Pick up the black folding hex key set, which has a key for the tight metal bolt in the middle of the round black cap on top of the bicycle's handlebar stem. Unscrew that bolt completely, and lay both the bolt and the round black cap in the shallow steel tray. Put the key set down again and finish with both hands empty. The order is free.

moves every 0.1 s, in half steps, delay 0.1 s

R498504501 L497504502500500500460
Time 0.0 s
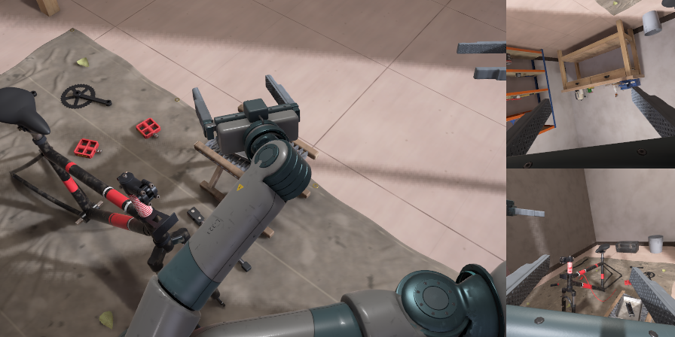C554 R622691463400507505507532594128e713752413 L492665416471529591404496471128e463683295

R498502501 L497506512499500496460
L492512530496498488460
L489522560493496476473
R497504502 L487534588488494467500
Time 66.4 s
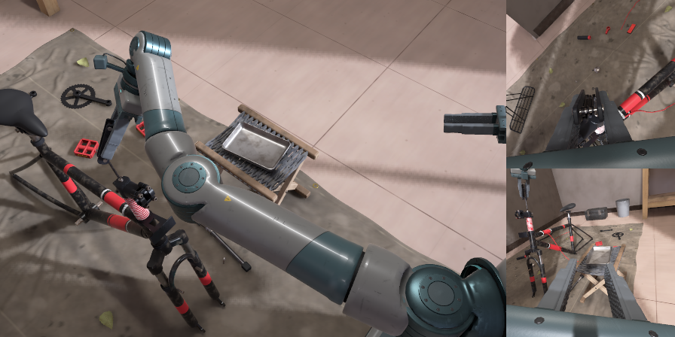C554 R631753470406526524531533589045e723771383 L417728425452581465474525593028e475685371

L498500497521570485500
L495500496521572485500
L495500496521574485500
L493500497521574485500
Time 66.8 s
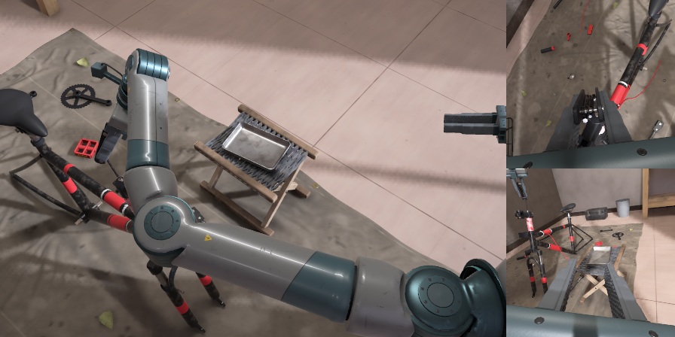C554 R631753470406526523531533589045e723771383 L416727424450586494513515598028e466684350

L494498499521574485500
L493498500522574486500
L493500500522574486500
L493502500522574486500
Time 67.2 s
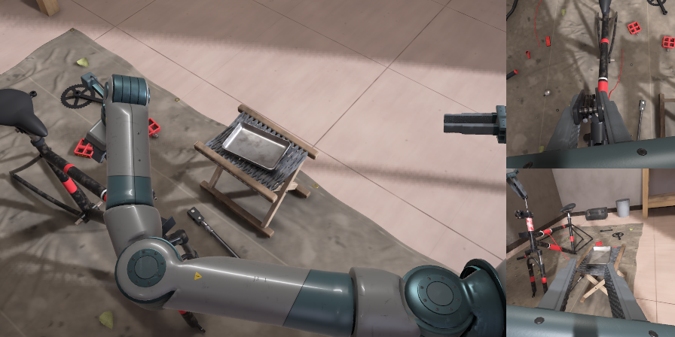C554 R631753470406526523531533589045e723771383 L415726424461589522552502586028e462684331

L493504500522574486500
L493504500522574486500
L491504501525574487500
L491504501525574487500
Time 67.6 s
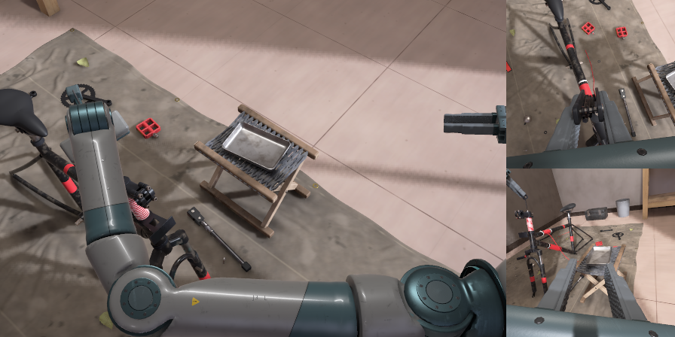C554 R631753470406526523531533589045e723771383 L415727423482588544581488557028e461684319

L490504503525574487500
L491502504523570488500
L493504505521564488500
L495506503516552491500
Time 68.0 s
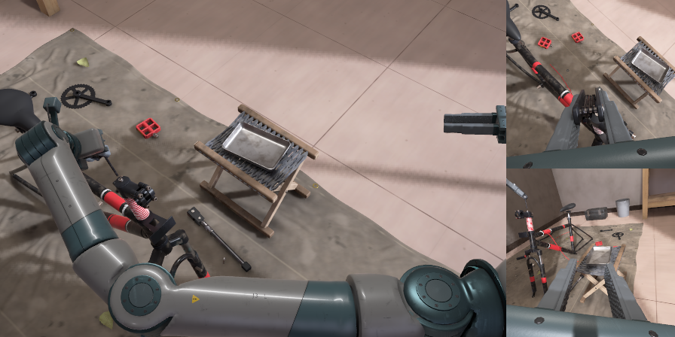C554 R631753470406526524531533589045e723771383 L414727424509581558595476519028e461685320

L498510501513538493500
L501510502508524497500
hold
hold
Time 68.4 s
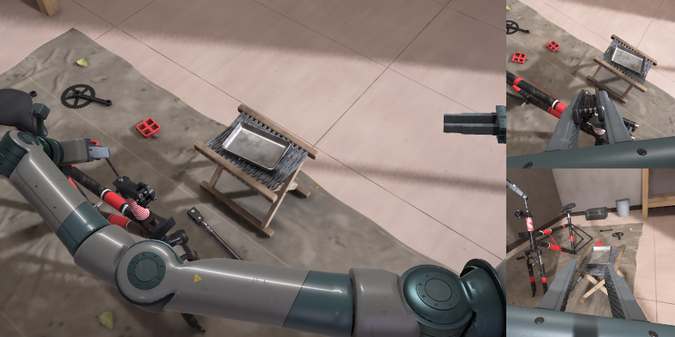C554 R631753470406526524531533589045e723771383 L414727424525576560596472496028e462686331

L498506501500502500500
hold
hold
L496508501502506499500
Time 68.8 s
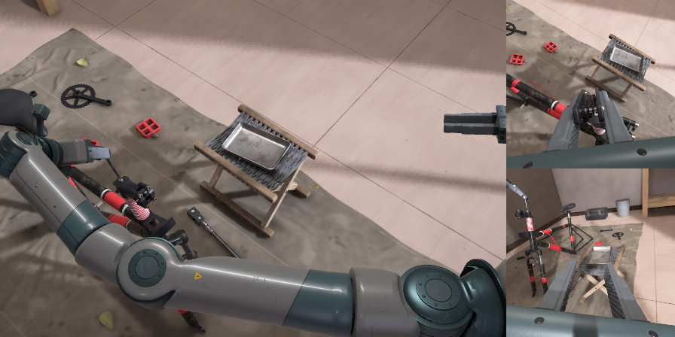C554 R631753470406526524531533589045e723771383 L414728424526576559596472495028e462686332

L496512501503510498500
L497516500503510498500
L500518500
L500516497
